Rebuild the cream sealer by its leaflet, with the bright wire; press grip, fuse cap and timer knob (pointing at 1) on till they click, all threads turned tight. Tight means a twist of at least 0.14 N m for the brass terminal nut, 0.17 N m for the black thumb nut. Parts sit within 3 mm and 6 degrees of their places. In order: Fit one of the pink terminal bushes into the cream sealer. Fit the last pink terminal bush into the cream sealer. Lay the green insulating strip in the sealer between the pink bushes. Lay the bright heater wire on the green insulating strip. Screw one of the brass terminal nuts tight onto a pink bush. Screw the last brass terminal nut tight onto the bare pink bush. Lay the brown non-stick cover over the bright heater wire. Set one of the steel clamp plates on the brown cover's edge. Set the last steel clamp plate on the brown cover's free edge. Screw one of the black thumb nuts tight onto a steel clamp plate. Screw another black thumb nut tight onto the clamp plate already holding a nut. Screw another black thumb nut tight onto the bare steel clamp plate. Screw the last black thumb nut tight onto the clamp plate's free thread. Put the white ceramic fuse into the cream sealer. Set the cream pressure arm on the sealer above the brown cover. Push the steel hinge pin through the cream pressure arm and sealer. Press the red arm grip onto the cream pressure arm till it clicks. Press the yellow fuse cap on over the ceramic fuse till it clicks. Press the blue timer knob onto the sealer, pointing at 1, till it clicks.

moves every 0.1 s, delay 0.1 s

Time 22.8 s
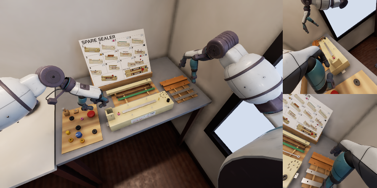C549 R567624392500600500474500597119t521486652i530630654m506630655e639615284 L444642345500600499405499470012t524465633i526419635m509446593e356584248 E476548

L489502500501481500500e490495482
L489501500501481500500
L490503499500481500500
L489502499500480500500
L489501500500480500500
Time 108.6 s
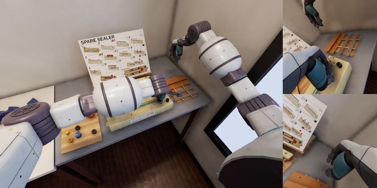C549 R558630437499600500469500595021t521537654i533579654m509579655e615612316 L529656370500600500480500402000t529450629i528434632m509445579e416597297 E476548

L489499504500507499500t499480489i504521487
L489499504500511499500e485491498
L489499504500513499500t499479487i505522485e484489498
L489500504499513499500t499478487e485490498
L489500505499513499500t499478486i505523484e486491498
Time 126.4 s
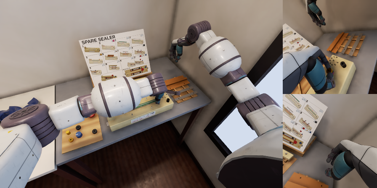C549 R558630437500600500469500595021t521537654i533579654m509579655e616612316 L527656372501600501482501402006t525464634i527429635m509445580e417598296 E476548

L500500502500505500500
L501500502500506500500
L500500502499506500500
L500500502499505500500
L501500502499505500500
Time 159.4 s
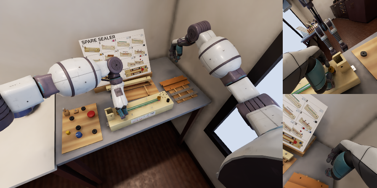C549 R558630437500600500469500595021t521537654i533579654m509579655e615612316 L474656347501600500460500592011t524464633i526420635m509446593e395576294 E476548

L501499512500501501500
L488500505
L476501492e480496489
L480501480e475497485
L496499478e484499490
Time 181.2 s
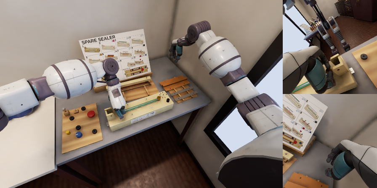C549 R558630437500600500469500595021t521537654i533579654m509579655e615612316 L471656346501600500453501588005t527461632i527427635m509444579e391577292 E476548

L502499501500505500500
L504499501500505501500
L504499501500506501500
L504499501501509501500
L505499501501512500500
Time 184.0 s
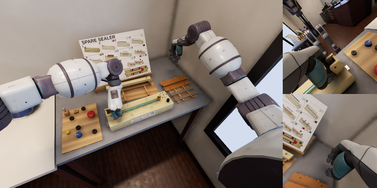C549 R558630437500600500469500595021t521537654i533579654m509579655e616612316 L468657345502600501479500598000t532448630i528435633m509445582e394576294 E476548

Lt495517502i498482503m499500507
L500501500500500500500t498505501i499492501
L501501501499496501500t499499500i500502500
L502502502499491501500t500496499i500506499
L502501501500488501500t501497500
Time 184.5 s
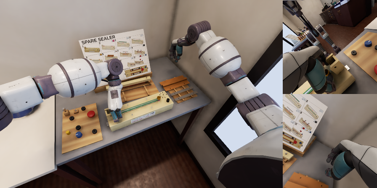C549 R558630437500600500469500595021t521537654i533579654m509579655e615612316 L468657345502600500478500598022t524470633i525410636m508445592e394576294 E476548

L500500500500488500500i501504500
L500499500500488500500t500498500
L499500500500488500500i500502500
L500500500500487500500t500499501e490501493
L500500500500489499500t500500501
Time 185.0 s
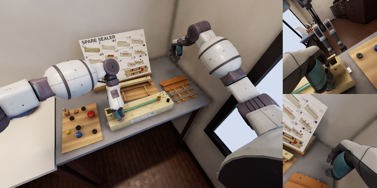C549 R558630437500600500469500595021t521537654i533579654m509579655e616612316 L469657346501600500459500591015t524466632i526417636m508445592e391578292 E476548

hold
L500500500500498500500
hold
hold
R500500500 L504499502501495500500
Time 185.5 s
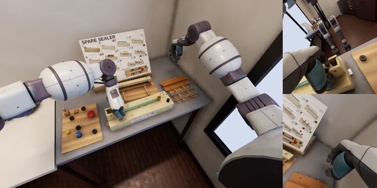C549 R558630437500600500469500595021t521537654i533579654m509579655e616612316 L469657345501600500449501586014t524466633i526417636m508445592e389578290 E476548

L507498503501490500500t500499500
L506498503500487500500
L503499502500487500500
L500500501500488500500e491500493
L499500500500488500500
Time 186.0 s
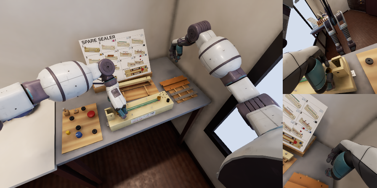C549 R558630437500600500469500595021t521537654i533579654m509579655e616612316 L471656347501600501437500577014t524465634i526417636m508445592e387579288 E476548

L499500500500487499500
L500501500500488499500
L500501500500492499500
hold
hold
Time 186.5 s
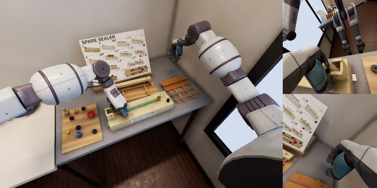C549 R558630437500600500469500595021t521537654i533579654m509579655e616612316 L471656347501600501423500564014t524465634i526417636m508445592e383580285 E476548

hold
L501499501t500498500i501503500
L501499502t500496500i501505500
hold
Lt499502500i500505500
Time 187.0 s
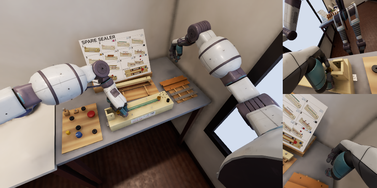C549 R558630437500600500469500595021t521537654i533579654m509579655e616612316 L471656347501600501423501563010t525463634i526421636m508445592e383580285 E476548

Li500505500
L501500500500501501500i501505500
L500500500500506501500t501496498i501504498
L500500500500511500500t502485494i503513493m501500497e508496508
L499501500500513500500t503476489i504520487m501500496
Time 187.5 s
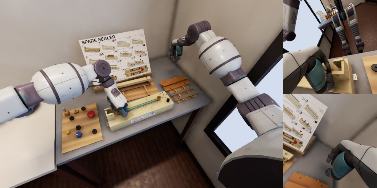C549 R558630437500600500469500595021t521537654i533579654m509579655e615612316 L472656347501600501426500567008t524464633i527426635m508445592e384580286 E476548

L500500500500514500500t503475488i504522486
L500500499500514500500t503475488i505524485m500500496
L500499499500514500500m500500496
L499499498500514500500m500500496
L499500498500514500500m500500496e510494509
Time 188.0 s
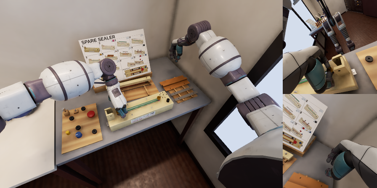C549 R558630437500600500469500595021t521537654i533579654m509579655e615612316 L472656347502600501444500583004t524461632i527426634m509445586e389579289 E476548

L499500498500511501500
L499499498500508501500m500500496
L498500498500506500500
L498500499500505500500m500499497
L498500499500505500500
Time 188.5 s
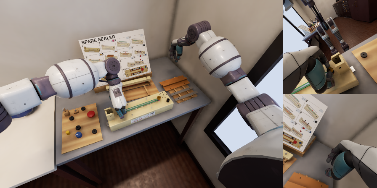C549 R558630437500600500469500595021t521537654i533579654m509579655e615612316 L472656347502600500457501590005t525461633i527426635m509445580e393577293 E476548

L498500499500505500500
L498500499500505500500
L499500499500505500500
L499500499500506500500
L499500499500505500500
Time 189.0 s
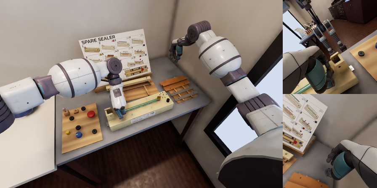C549 R558630437500600500469500595021t521537654i533579654m509579655e615612316 L472656347502600500464501593005t525461633i527426635m509444579e395577294 E476548

L499500499500505500500
L499500499501506500500
L499500499501509500500
L499500499500512500500
L497500499500514501500e508493507
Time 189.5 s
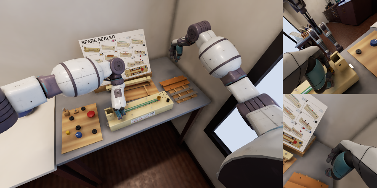C549 R558630437500600500469500595021t521537654i533579654m509579655e615612316 L472656346502600500475500597004t523460632i527427634m509444579e396577295 E476548

L497500499500514500500
L495499499500514500500
L494499500500514500500
L492499501501514501500t509479489i505522487
L489499503500513500500t507485493i504521488
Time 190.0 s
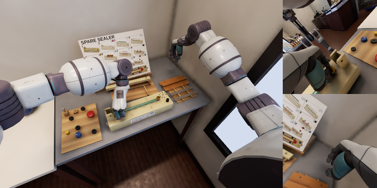C549 R558630437499600500469499595021t521537654i533579654m509579655e615612317 L474656345501600500500500600000t520448627i528433632m509444579e401575299 E476548

L489499503500508499500t508484492
Lt508483491i505523486
L490501505500500500500t508482490i505524485
L489501505499500500500
Lt509481488i506525483
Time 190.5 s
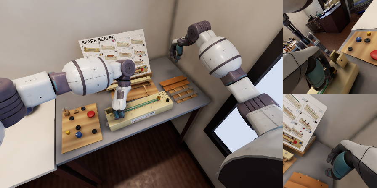C549 R558630437499600500469499595021t521537654i533579654m509579655e615612317 L474656345501600500510500599000t520447630i528434635m509444579e402574300 E476548

Lt509480487i506525482
L498501502500500500500
L498501502
Lt509478485i506525482
hold
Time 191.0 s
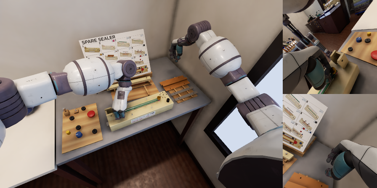C549 R558630437499600500469500595021t521537654i533579654m509579655e616612317 L475656344500600500511500599000t520447632i528437634m509444579e403574300 E476548

hold
L500501501500500500500t509477484
Lt509478484i506524481
Li506523481
Lt508478483i506522481
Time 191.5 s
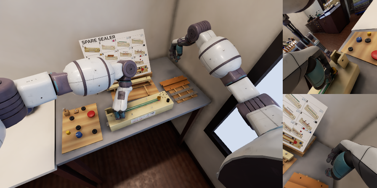C549 R558630437500600500469500595021t521537654i533579654m509579655e616612316 L475656344500600500511500599000t520447632i528438635m509444579e403574300 E476548

L499500501t508479483
L500500500t508480483i507521481
Li507520482
Lt508480484
Lt509482485i507517484
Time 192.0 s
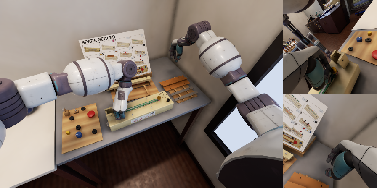C549 R558630437500600500469500595021t521537654i533579654m509579655e616612316 L475656343501600500511500599000t518447630i529439633m509444579e403574300 E476548

Li507516485
Lt508483486i507515486
Lt506491491i504508491m500500502
Lt503509500i502489501m500502508
Lt501522503i500474505m500500508
Lt503524505i500473506m500500505
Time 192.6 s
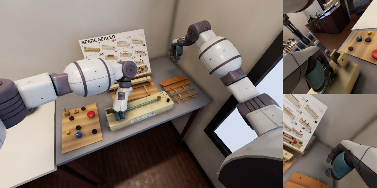C549 R558630437500600500469500595021t521537654i533579654m509579655e616612316 L475657343501600500511500599000t519451629i529434631m509446584e403575299 E476548

Lt502516503i499484503m499500507
L500501500500499500500t503504501i499497500
L495501504500493499500t502498499
L489501508499487499500t501497500i498503500
L489501507499483500500t501498500
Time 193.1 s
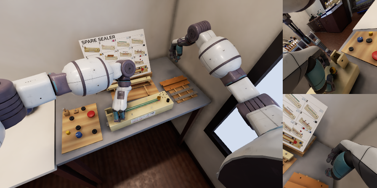C549 R558630437499600500469500595021t521537654i533579654m509579655e615612316 L474656344501600500505500600019t523469632i528414636m508446592e402575299 E476548

L495500503500482500500i499502500
L500500500501482500500t501499501i500502500e488503492
L501500499500482500500t501499501
L500499500500483500500
L500500500500483499500t500499500
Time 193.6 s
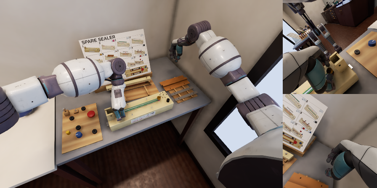C549 R558630437499600500469500595021t521537654i533579654m509579655e615612316 L472656346501600500474500597016t524467633i526417636m508446592e397577296 E476548

L499500500500489499500t500499500
hold
L501500500500499500500t500498500i499501500
Li499501499
hold
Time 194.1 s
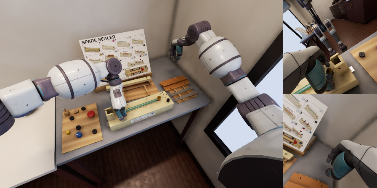C549 R558630437500600500469500595021t521537654i533579654m509579655e616612316 L472656346501600500462501592015t524467634i526417636m508446592e394579293 E476548

L499500500500497500500t501498499
L498499501501491500500
L497499501501486500500t500498499e488499492
L498499501500483500500t500498499
L499499500500482500500
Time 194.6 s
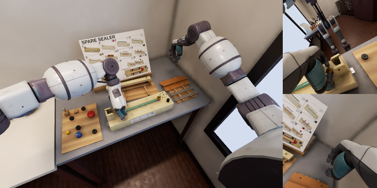C549 R558630437499600500469500595021t521537654i533579654m509579655e616612316 L471656346501600501449500586013t524465633i526418635m508446592e391579291 E476548

L500500500500482500500t500499500
L499500501500483500500t500500501
L500500501500483499500e486502489
L500500500500486499500
L500500500500492500500
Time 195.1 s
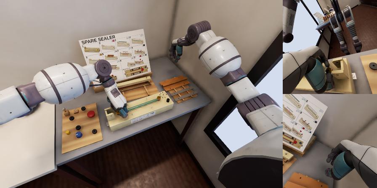C549 R558630437500600500469500595021t521537654i533579654m509579655e616612316 L471656347501600501426500567013t524465634i526418635m508446592e385580286 E476548

Lt500500499
hold
hold
Lt500497500i500503500
Lt500496500i500505500
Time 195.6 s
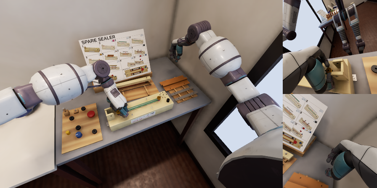C549 R558630437500600500469500595021t521537654i533579654m509579655e616612316 L471656347500600501423500564013t524465633i526418635m508446592e383580284 E476548

Lt500501500
Lt500502500i500505500
Li500505500
Li500505500
Lt501497499i501503499
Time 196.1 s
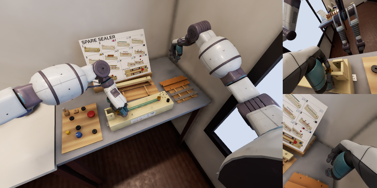C549 R558630437500600500469500595021t521537654i533579654m509579655e616612316 L471656347500600501423500564010t524465633i526425636m508446592e383580284 E476548

Lt501486495i502511494m501500497
Lt502477490i504519488m501500496
Lt503475487i505523485m500500496
Lt504476488m500500496
Lt504475488i505524486m500500496
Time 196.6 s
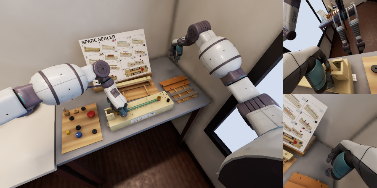C549 R558630437500600500469500595021t521537654i533579654m509579655e616612316 L471656347500600500423500564005t524461632i527427634m509446588e383580284 E476548

Li505524486m500500496
Lm500500496
L501500500500502500500
L501500500500507500500m500500496
L501499500500512500500
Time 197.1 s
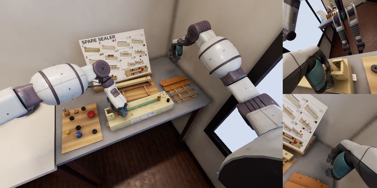C549 R558630437500600500469500595021t521537654i533579654m509579655e616612316 L471656347501600500424500565005t524461633i527427635m509445582e384580285 E476548

L501500500500514500500
L501500499500514500500m500499498
L501500499500514500500e510495510
L500500499500513500500
L501500500500510501500
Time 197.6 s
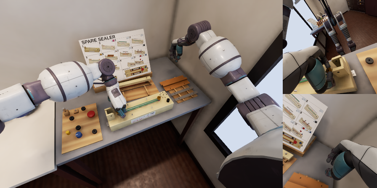C549 R558630437500600500469500595021t521537654i533579654m509579655e616612316 L472656346502600500441501581005t526462633i527427635m509444579e388580288 E476548

L501500500501507501500
L502500500500505500500
L502500500500505500500
L502500501500505500500
L502500501500507501500
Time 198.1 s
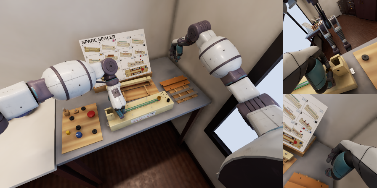C549 R558630437500600500469500595021t521537654i533579654m509579655e616612316 L471656346502600500450500587005t527461633i527427635m509444578e391579290 E476548

L502500500500510501500
L502500500500511501500
L502500500500509500500
L502500501500507500500
L500500500500500500500t498475487
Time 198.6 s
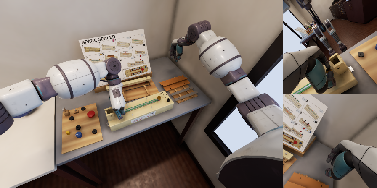C549 R558630437500600500469500595021t521537654i533579654m509579655e616612316 L471656346501600500462500593005t528461633i527427635m509444578e394578292 E476548

hold
hold
hold
hold
Lt501478489i504520488
